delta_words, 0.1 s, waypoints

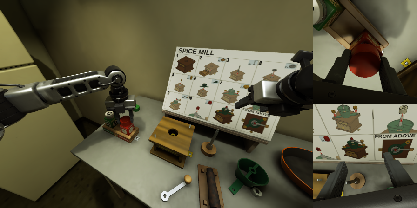R 305 202 268, 14 78 60, 97 1 -23, 61. L -142 339 348, 0 100 0, 99 0 11, 47. Base. Camera 1268, 0 58 81, 100 0 0

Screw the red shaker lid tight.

R up 1 tipaway 0 L up 1 cw 27 close 6 B500500500
